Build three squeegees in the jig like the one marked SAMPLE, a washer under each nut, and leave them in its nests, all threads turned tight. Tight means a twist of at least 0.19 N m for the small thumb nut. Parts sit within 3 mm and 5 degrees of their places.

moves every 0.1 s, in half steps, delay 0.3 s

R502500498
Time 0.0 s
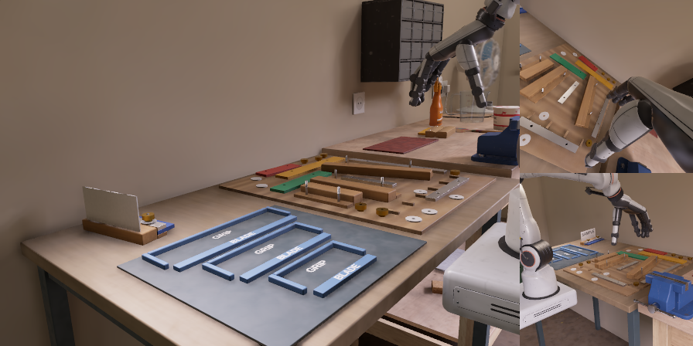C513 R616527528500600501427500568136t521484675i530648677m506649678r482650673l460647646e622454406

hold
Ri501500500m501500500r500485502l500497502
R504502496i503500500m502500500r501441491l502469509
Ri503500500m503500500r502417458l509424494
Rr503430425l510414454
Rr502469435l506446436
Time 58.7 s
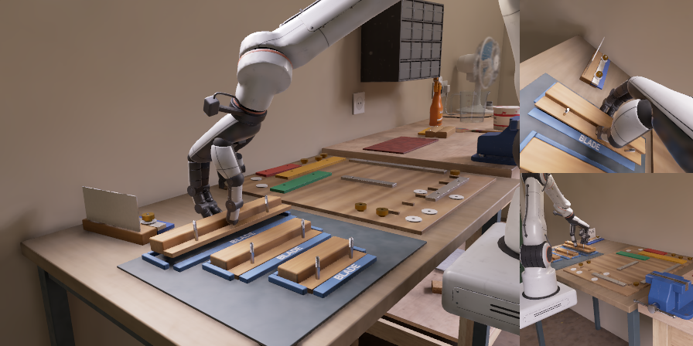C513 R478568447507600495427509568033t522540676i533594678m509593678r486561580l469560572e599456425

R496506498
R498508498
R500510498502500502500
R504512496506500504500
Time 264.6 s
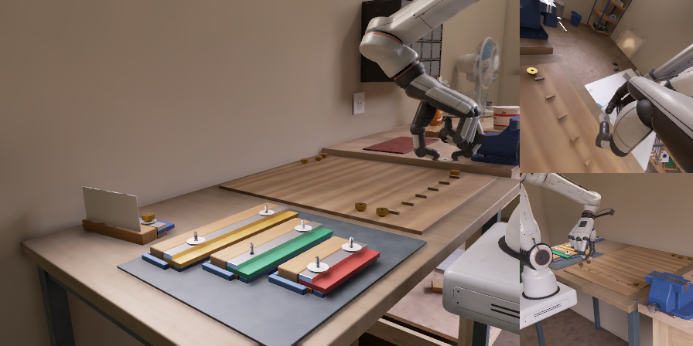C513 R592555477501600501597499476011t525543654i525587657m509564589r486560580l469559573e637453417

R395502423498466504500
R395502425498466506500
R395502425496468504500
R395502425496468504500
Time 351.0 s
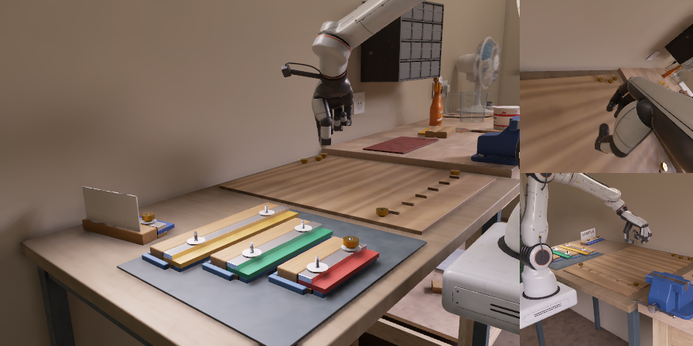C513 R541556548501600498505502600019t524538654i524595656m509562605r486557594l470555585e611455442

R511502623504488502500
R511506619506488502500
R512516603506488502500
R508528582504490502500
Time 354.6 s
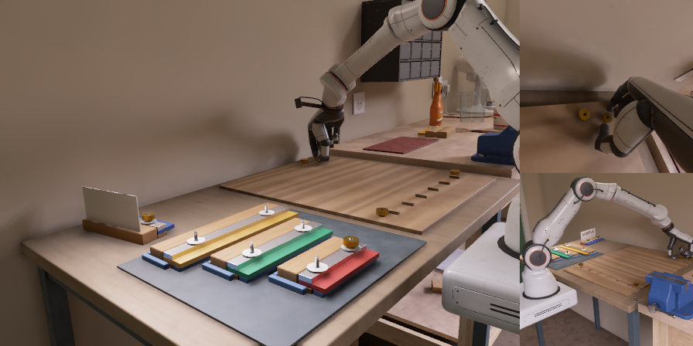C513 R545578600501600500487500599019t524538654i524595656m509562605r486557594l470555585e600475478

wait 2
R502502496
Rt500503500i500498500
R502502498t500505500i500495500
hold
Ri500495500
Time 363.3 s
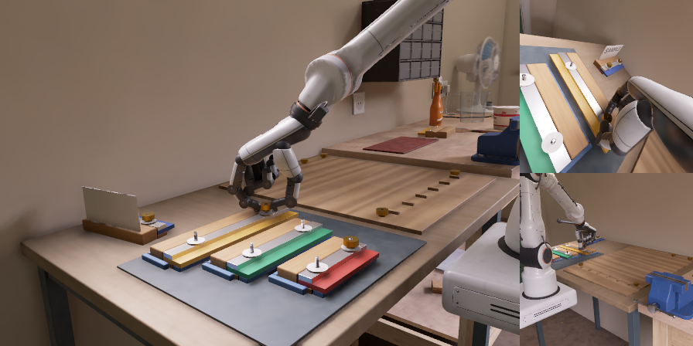C513 R499572458500600500403500523008t526545654i525586656m509564589r486561579l469559572e620452427

Rt491499500i509501500m500500504r500500503l501500502
Rt485504500i513496500m500500503l501500502
Rt486507500i512494500m500500502r500500502
Rt492507500i506494500m500500502r500499502l501499502
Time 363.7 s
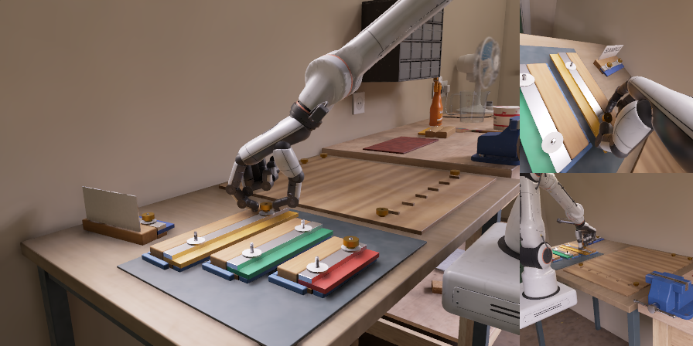C513 R499572458500600500403500523014t522541654i530590656m509563594r486560583l469558575e620452427

Rt500508499i500493499
Rt505509499i495491498m500500502
Rt507509498i495492497r500500501l500500501
Rt507506499i496495498
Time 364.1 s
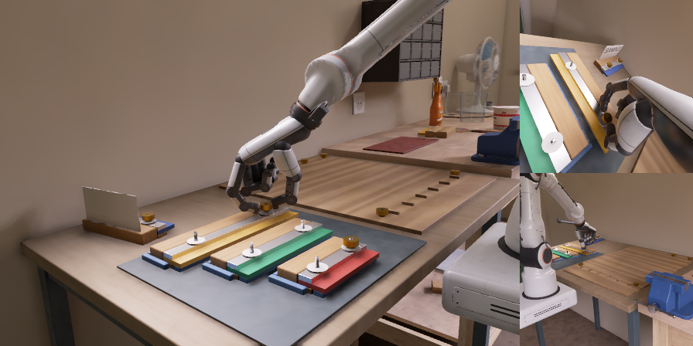C513 R499572458500600500403500523002t509549654i541582656m509564596r486559586l470557577e620452427

R502500498t507505498i496496498r500500501
Rt508504497i495497497
Rt509504497i494497497m500500501r500500501
Rt511504497i494497497
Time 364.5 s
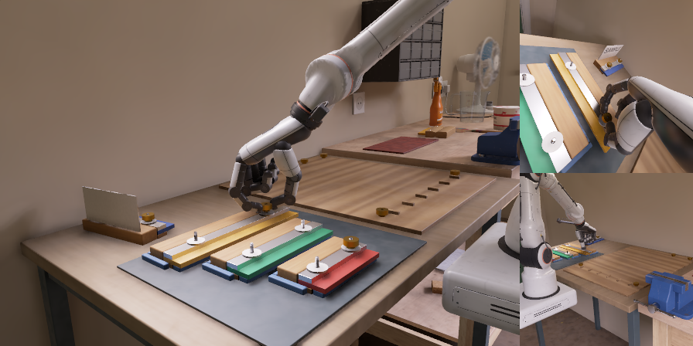C513 R499572458500600500403500523000t511550655i538580656m509563597r486559587l469557578e620452427

Rt511505497i494496497
Rt511506497i495495497l501500501
Rt509507497i495494497
Rt507508497
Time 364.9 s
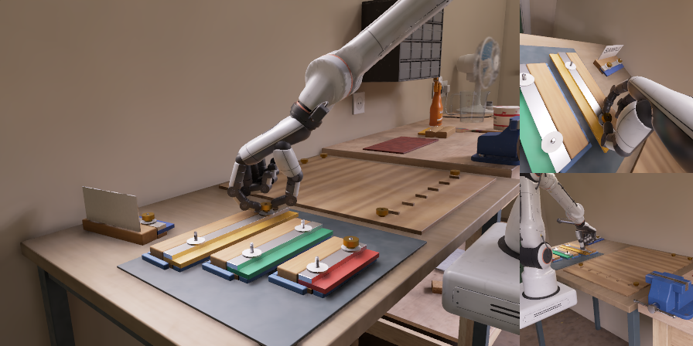C513 R499572458500600500403500523007t518546655i531584657m509563598r486559587l469557578e620452427

Rt502499499i498502500
Rt500496499i500505500
Rt498496500i502505500
Rt493498500i507502500
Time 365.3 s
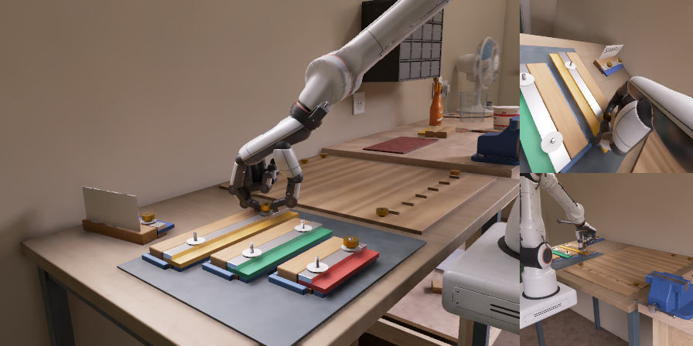C513 R499572458500600500403500523009t526545655i525586656m509563598r486559588l470557579e620452427

Rt487502500i512498500
Rt485506500i514494500
Rt489507500i509493500
Rt497508499i502493499
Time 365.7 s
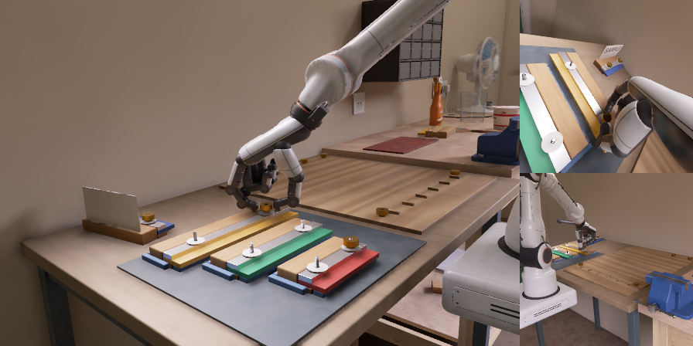C513 R499572458500600500403500523014t519542654i533589657m509563598r486559588l470557579e620452427

Rt503509499i496492498
Rt506509498i494492497
Rt507505499
Ri496495498
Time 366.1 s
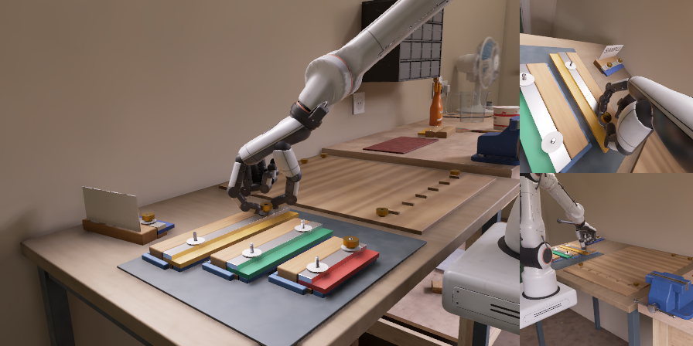C513 R499572458500600500403500523000t510551654i540580656m509563598r486559588l470557579e620452427

Rt508503498i496496497
Rt508504498i494496497
Rt509504497i493496497
Rt510504497i494496497
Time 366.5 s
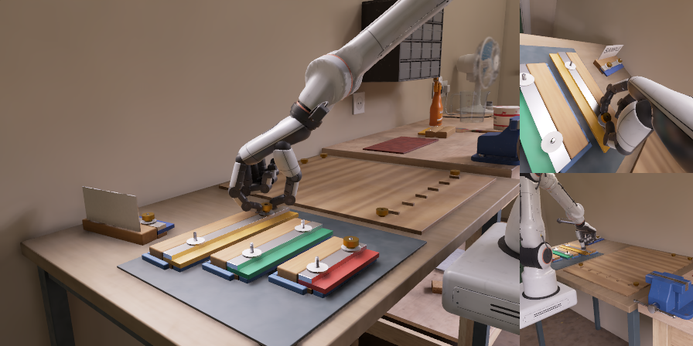C513 R499572458500600500403500523001t513550655i537581657m509563598r486559588l470557579e620452427

Rt510505497i494495497
Rt509506497i495495497
Rt508507497
Rt503499500i498502500
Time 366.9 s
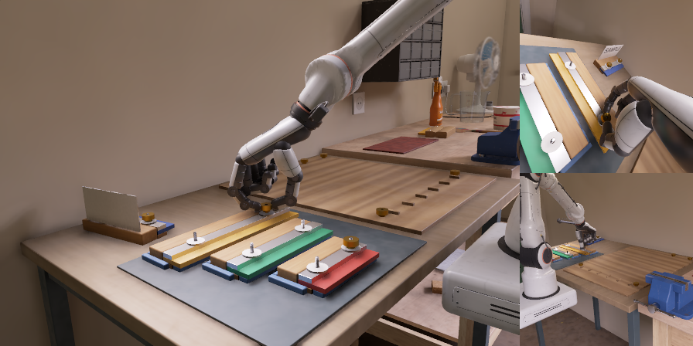C513 R499572458500600500403500523006t520546655i530584657m509563598r486559588l470557579e620452427

Rt502496500i500505500
Ri500505500
Rt496497499i504503500
Rt489501500i510499500
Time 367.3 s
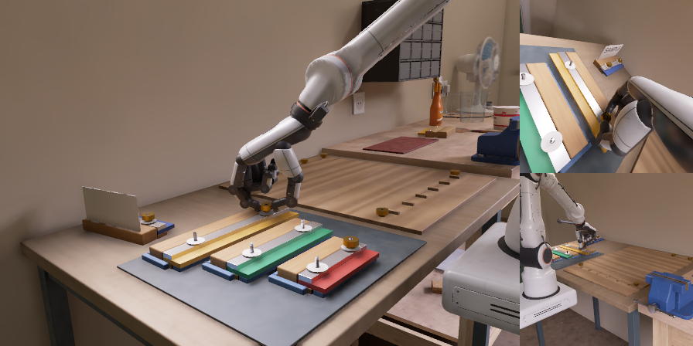C513 R499572458500600499403500523010t525544655i525587657m509563598r486559588l470557579e620452427

Rt485505500i514496500
Rt487507500i512494500
Rt494507499i505494499
Rt501508499i498492498
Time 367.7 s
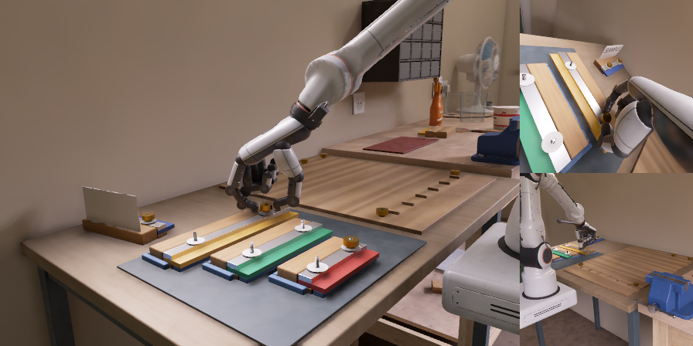C513 R499572458500600500403500523011t515543654i536588657m509563598r486559588l470557579e620452427

Rt506509498i495491497
Rt507506499i495493498
hold
Rt507504498i496496498
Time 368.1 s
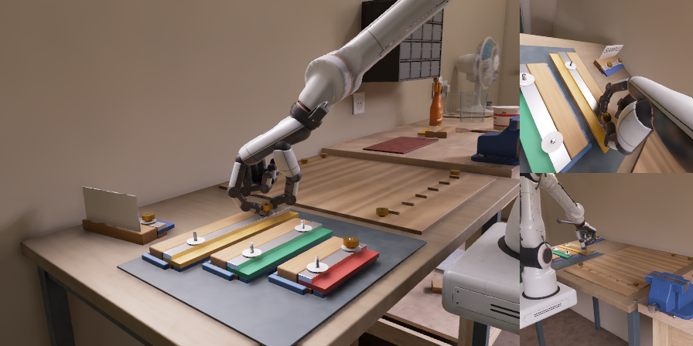C513 R499572458500600500403500523000t510551654i539580655m509563598r486559588l470557579e620452427

Rt508503498i495496497
Rt510503497i494497497
Rt510504497i493497497
Rt510505497i493496497
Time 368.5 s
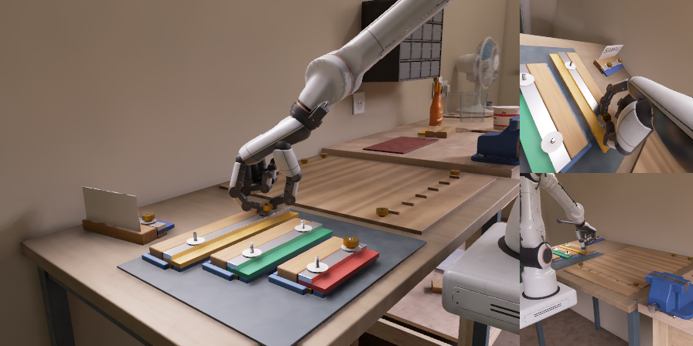C513 R499572458500600500403500523001t513550654i537581656m509563598r486559588l470557579e620452427

Rt510506497i495495497
Rt509507497i496495497
Rt505500499i497501500
Rt503498499i498504500
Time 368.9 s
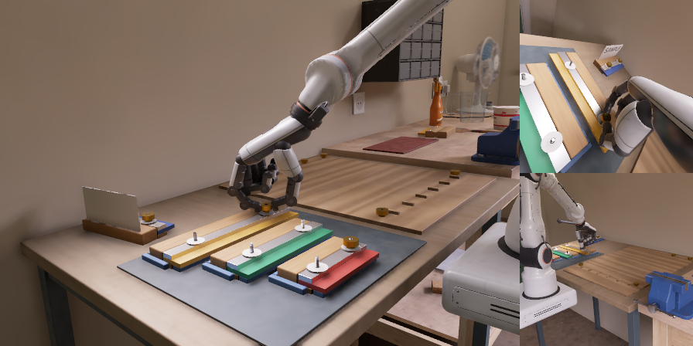C513 R499572458500600499403500523007t521546654i528584656m509563598r486559588l470557579e620452427

Rt502496499i500505500
Rt499497500i503504500
Rt492499500i508501500
Rt486504500i513497500
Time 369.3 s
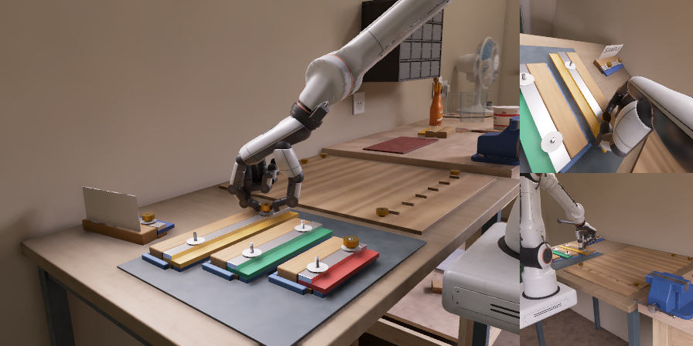C513 R499572458500600499403500523012t525543654i525588656m509563598r486559588l470557579e620452427

Rt485507500i513494500
Rt491507500i507493500
Rt499507500i501493499
Rt505508499i496492498
